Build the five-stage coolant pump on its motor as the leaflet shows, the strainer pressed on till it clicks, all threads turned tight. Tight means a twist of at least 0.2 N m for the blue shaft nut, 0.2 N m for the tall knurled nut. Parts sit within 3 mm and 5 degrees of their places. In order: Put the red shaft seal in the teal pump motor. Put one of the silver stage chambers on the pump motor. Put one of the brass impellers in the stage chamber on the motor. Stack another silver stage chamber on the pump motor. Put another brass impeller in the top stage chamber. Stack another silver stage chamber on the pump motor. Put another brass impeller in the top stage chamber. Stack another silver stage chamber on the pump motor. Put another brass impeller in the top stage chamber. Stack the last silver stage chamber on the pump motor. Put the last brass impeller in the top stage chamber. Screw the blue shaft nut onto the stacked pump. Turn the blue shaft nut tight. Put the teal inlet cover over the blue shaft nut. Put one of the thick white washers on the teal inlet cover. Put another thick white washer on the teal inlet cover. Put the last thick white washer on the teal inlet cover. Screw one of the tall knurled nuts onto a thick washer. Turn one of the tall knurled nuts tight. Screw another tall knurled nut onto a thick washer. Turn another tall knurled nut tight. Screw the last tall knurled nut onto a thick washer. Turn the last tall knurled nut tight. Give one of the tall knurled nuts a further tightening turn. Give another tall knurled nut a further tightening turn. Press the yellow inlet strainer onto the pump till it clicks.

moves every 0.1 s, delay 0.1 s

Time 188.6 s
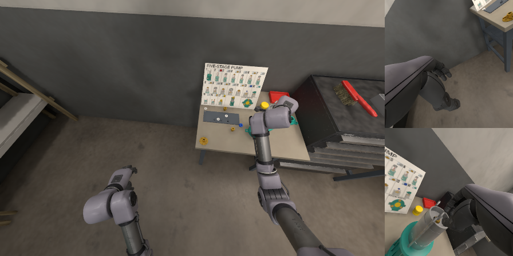C561 R604627348534589530557455569013t515533624i522561625m505561625r489540566l473537559e577642250 L427664269495600498513499401059t515490625i524416626m505416625r486415622l464416609e461652181

hold
Rt499499501i500502501
Rt499489502i501513503m500493494
Rt500474502i503528502m500482476
Rt500463499i503536499m500485461
Rt501467496i503529496m500494462
Rt500480496m500499479
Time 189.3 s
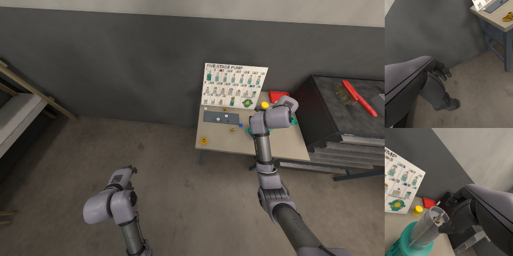C561 R604628348534589530558455568044t515508627i524590628m505543599r489540566l473537559e577642250 L427664269495600498513499401059t515490625i524416626m505416625r486415622l464416609e461652181

Rm500499492
Rm500500495
hold
hold
R495503499499498501500t500506502i500501500
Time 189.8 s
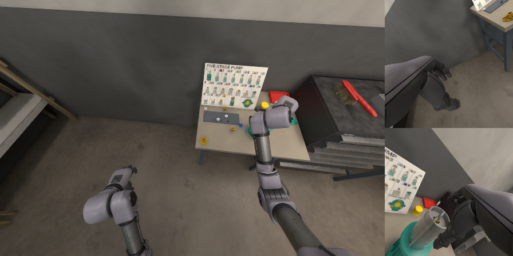C561 R604628348534589530558455568069t515488623i526602626m505544574r489540566l473537559e577642250 L427664269495600498513499401059t515490625i524416626m505416625r486415622l464416609e461652181

R490506499499495502500t500510502i500497500
R483510498499492503500t500513501i499494500
R478514497498489503500t500512500i499491500
R473518496497487504500t500510500i499491500
R468522496497484505500t500510500i499490500
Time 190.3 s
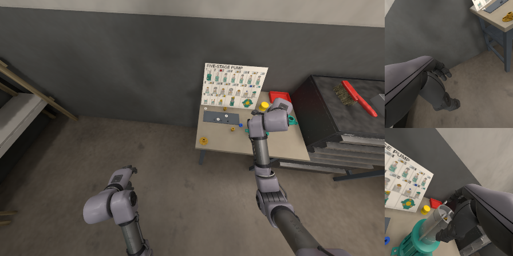C561 R596632347526591532550459577050t515504624i525593626m505544574r489540566l473537559e574645245 L427664269495600498513499401059t515490625i524416626m505416625r486415622l464416609e461652181

R465525496496483506500t500510500i499490500
R464526496496482506500t500511500i499490500
R463526497495482506500t500510500i499490500
R464526497495482505500t500507500i499489500
R463526497495482505500t500506499i499491499m500500499l500500499
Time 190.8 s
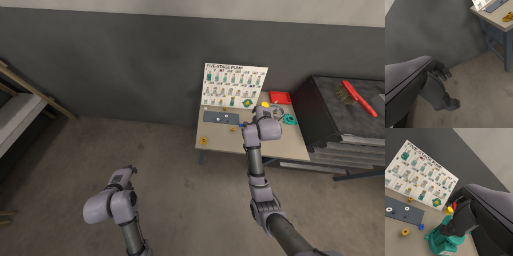C561 R577646345507595529526470592026t515519625i523577626m505544574r489540566l473537559e568649238 L427664269495600498513499401059t515490625i524416626m505416625r486415622l464416609e462652182

R464526496495483504500t500497500i500498500m500499500l500500501
R463526497494483504500t500499500i500499500m500500501l500500501
R463526497494483504500t500505499i499493499m500500501l500501500
R463526498494483504500t501520495i498480494m500500497r500500498l500500498
R464527497494483503500t500500501i500502500m500500499r500500501l500500499
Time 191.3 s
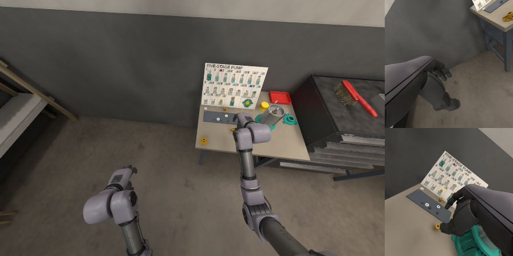C561 R556660343493598519498481598016t515524624i522566625m505543575r489540566l473538559e559650236 L427664269495600498513499401059t515490625i524416626m505416625r486415622l464416609e462652182

R463527497494482503500t500494502r500500501l500500501
R463526498494483502500t500490502m500500502l500500501
R463525498493484502500m500500501
R463525498493484502500
R467523498494485501500
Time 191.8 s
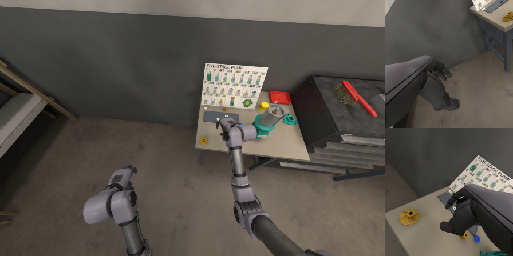C561 R536674341485599504468492594020t515522624i523571625m505543574r489540566l473538559e550649240 L427664269494600498513499401059t515490625i524416626m505416625r486415622l464416609e462652182

R471521497495487501500
R476517498496489500500
R480514499497491500500
R486509500498494500500
R491507499498496500500
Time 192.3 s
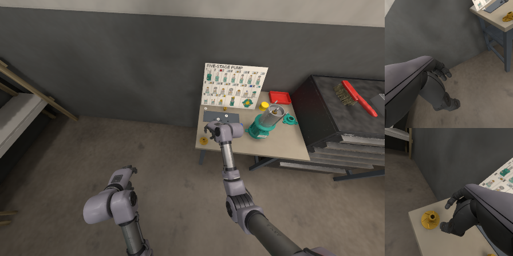C561 R524683340485599493450498587020t515522624i523571625m505543574r489540566l473538559e545646243 L427664269495600498513499401059t515490625i524416626m505416625r486415622l464416609e462652182

R496503499
R499501500
hold
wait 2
R498505499
R496511497
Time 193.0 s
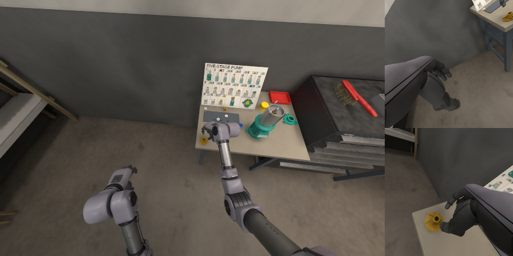C561 R521685339485599491447500585020t515522624i523571625m505543574r489540566l473538559e544646244 L427664269495600498513499401059t515490625i524416626m505416625r486415622l464416609e461652181

R494516496
R494518496
R496516498
R498515498t500503500i500499500
R499512499t500506500i500495500
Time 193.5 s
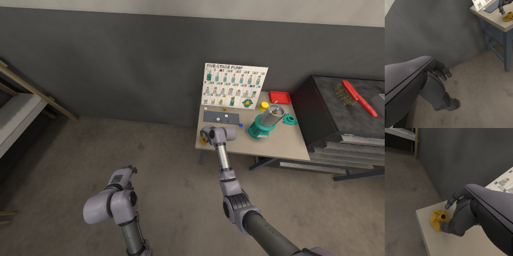C561 R519694338485599491447500585020t515522624i523571625m505543574r489540566l473538559e542646242 L427664269495600498513499401059t515490625i524416626m505416625r486415622l464416609e461652182

R499510500t500509500i499492500
Rt500510500i499490500
R500501500t500504500i500495500
Rt500499500i500497500
Rt500506498i499492497m500500499r500500499l500500499
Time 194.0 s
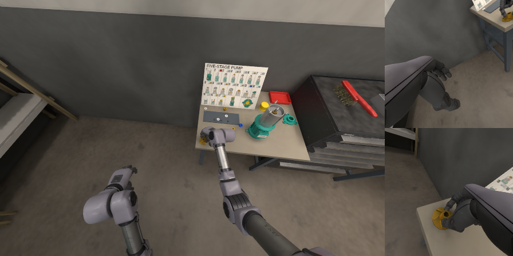C561 R518696338485599491447500585008t515530625i522562626m505543574r489540566l473538559e542646242 L427664269495600498513499401059t515490625i524416626m505416625r486415622l464416609e461652181

Rt502515495i499485494m500500497r500500497l500500497
Rt502521493i498481492
Rt503520493m500500497r500500497l500500498
Rt504520493i499481492m500500497r500500497l500500498
Rm500500497r500500497l500500498
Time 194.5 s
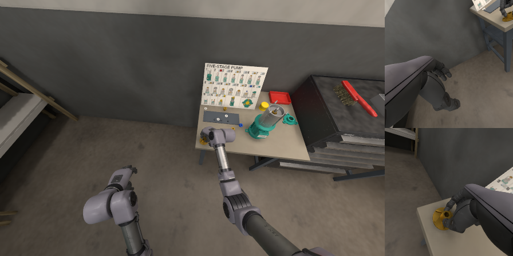C561 R518697338485599491447500585004t513533624i522560625m505543570r489540562l473538556e542646242 L427664269495600498513499401059t515490625i524416626m505416625r486415622l464416609e461652181

Rm500500497r500500497l500500498
R500499500
R500493501t506519493m500500497r500501497l500501498
R501485501
R505480502m500500497r500501498l500501498
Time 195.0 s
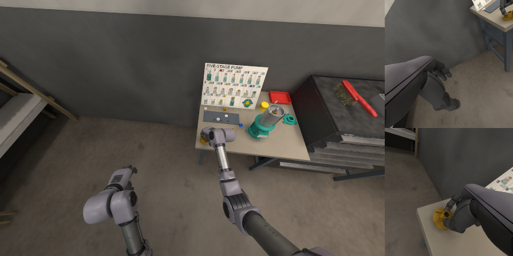C561 R518695338485599491447500585004t513533623i522560625m505544566r488541558l473538553e542646242 L427664269495600498513499401059t515490625i524416626m505416625r486415622l464416609e461652182

R511477502
R520475503m500501498r500501499l500501499
R527472505499501500500
R533469507
R537465508500501500500
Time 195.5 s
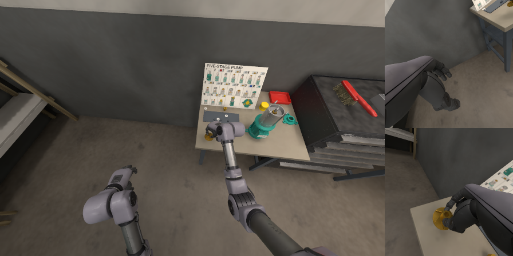C561 R530680340485598491448500585004t513533623i522560625m505545563r488542556l472540551e551646245 L427664269495600498513499401059t515490625i524416626m505416625r486415622l464416609e461652181

R541463508
R541463508500501501500
R541463508
R541462508500501500500
R540464507
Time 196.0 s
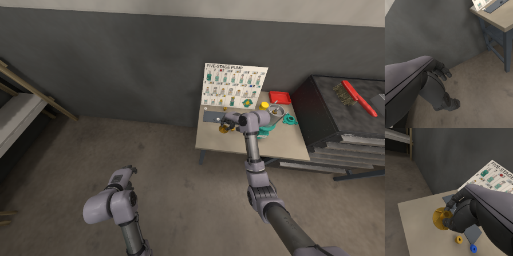C561 R549662344485598492449499586004t513533623i522560625m505545563r488542556l472540551e567643251 L427664269495600498513499401059t515490625i524416626m505416625r486415622l464416609e461652181

R540463508500501500500
R540464508499502500500t506519493r500501500l500501499
R540463508
R540464508500501500500
R541463508500501500500
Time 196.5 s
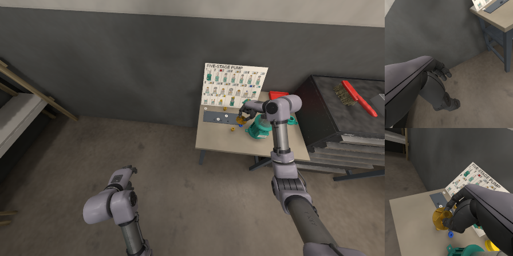C561 R572641348485598492451500587005t514533624i522560625m505545563r488543556l472541551e592630259 L427664269495600498513499401059t515490625i524416626m505416625r486415622l464416609e461652181

R542463507500501500500
R541465508500501500500
R542468508500501500500
R544473508500502500500
R546481508
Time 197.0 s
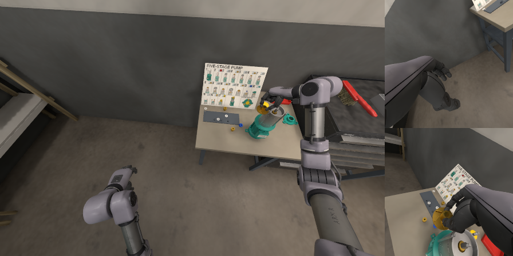C561 R595624352485598492453500588005t514533624i522560625m505545563r488543556l472541551e607614265 L427664269495600498513499401059t515490625i524416626m505416625r486415622l464416609e461652181

R542490508500501500500
R535498507500501500500t506520494
R529502506
R519505504
R511505502
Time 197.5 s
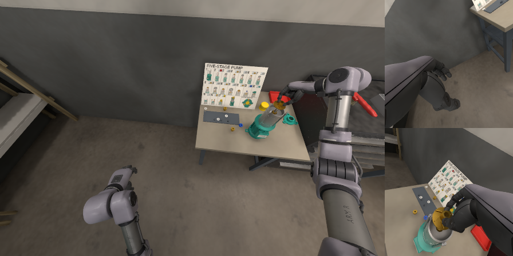C561 R611622355484598492454500589005t515532624i522560625m505545563r488543556l472541551e610607267 L427664269495600498513499401059t515490625i524416626m505416625r486415622l464416609e461652181

R504504501
R501502500
hold
hold
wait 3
R500501500500502500500
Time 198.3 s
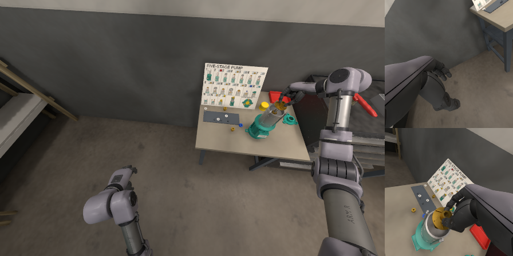C561 R613624356484598492455500589005t515532624i522560625m505545563r488543556l472541551e610606268 L427664269495600498513499401059t515490625i524416626m505416625r486415622l464416609e461652182

R500502500500506499500
R500504500500509499500
R500505500500509499500
R501505501500507499500
R501505501
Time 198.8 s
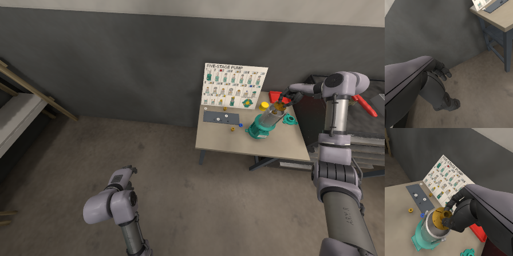C561 R613626356485599494466501594005t515532624i522560625m505545563r488543556l472541551e611609265 L427664269495600498513499401059t515490625i524416626m505416625r486415622l464416609e461652182

R500505500500501500500t506520492
R500505500
R500505500
R500505500
R500505500
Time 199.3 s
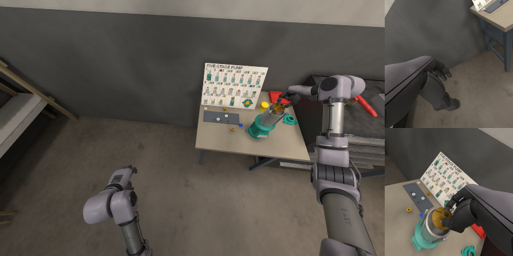C561 R613628356485599494467501595005t516532624i522560625m505545563r488543556l472541551e611610264 L427664269495600498513499401059t515490625i524416626m505416625r486415622l464416609e461652182

R500505500
R500505500
R500505500
R500505500
R500505500
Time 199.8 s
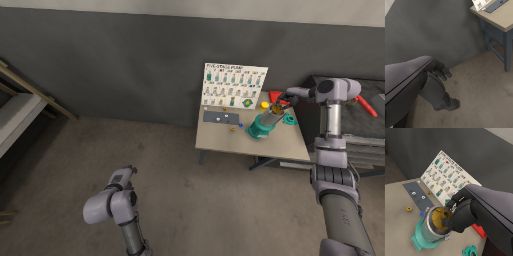C561 R613631356485599494467501594005t516532624i522560625m505545563r488543556l472541551e611611263 L427664269495600498513499401059t515490625i524416626m505416625r486415622l464416609e461652181

R500505500
R500505500
R500506500
hold
R500500500t503520493
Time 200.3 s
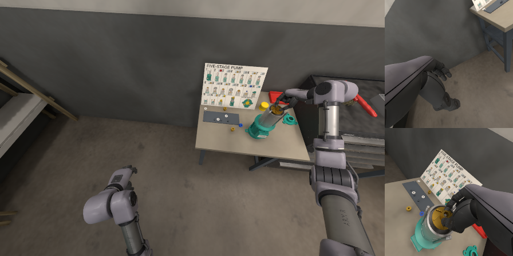C561 R613633356485599494467501594005t517532624i522560625m505545563r488543556l472541551e611612263 L427664269495600498513499401059t515490625i524416626m505416625r486415622l464416609e461652181

hold
hold
R500500500
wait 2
R500494500
R500488500
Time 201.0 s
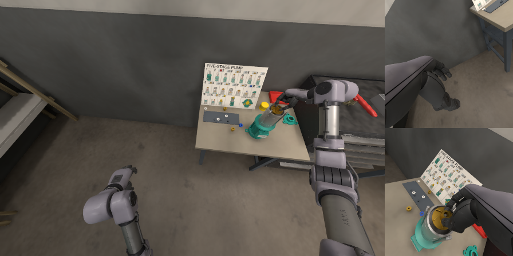C561 R613632356485599494467501595005t515532624i522560625m505545563r488543556l472541551e611612263 L427664269495600498513499401059t515490625i524416626m505416625r486415622l464416609e461652182

R500482500
R500481501
R500484500
R500489500
R500494500
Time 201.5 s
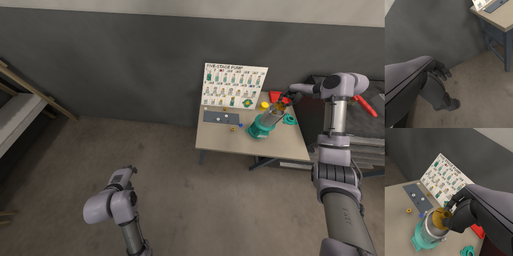C561 R613625356485599494467501595005t515532624i522560625m505545563r488543556l472541551e611609265 L427664269495600498513499401059t515490625i524416626m505416625r486415622l464416609e461652181

hold
hold
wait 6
R500500500
R500502500
R500504500
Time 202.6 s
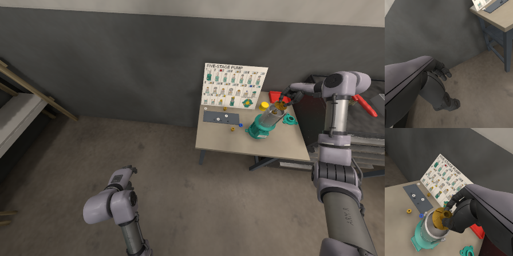C561 R613624356485599494467501594005t515532624i522560625m505545563r488543556l472541551e611609265 L427664269495600498513499401059t515490625i524416626m505416625r486415622l464416609e461652181

R500506500500499500500
R500505500
R500505500
R500504500
R500505500
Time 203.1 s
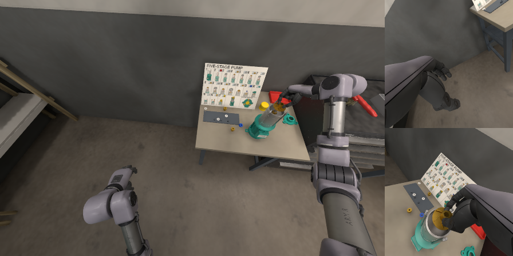C561 R613627356485599494466501594005t515532624i522560625m505545563r488543556l472541551e611610264 L427664269495600498513499401059t515490625i524416626m505416625r486415622l464416609e461652182

R500505501
R500505500
R500505500
R501505500
R500505500
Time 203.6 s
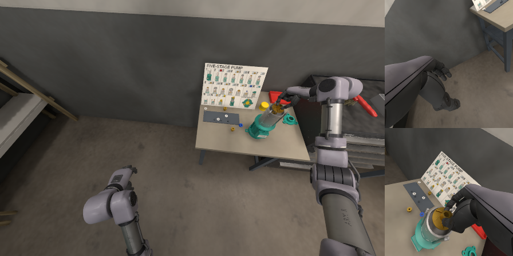C561 R613630356485599494466501594005t515532624i522560625m505545563r488543556l472541551e611611264 L427664269495600498513499401059t515490625i524416626m505416625r486415622l464416609e461652182

R500504500
R500504500
R500505500
R500505500
R500505500
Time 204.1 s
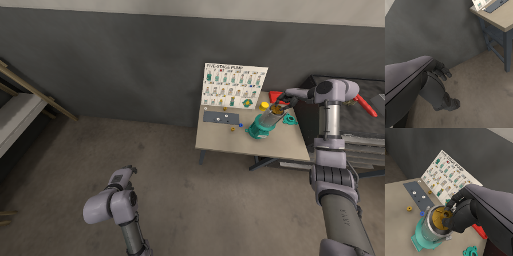C561 R613633356485599494466501594005t515532624i522560625m505545563r488543556l472541551e611612263 L427664269495600498513499401059t515490625i524416626m505416625r486415622l464416609e461652182

R500504500
hold
hold
hold
R500500501500498500500
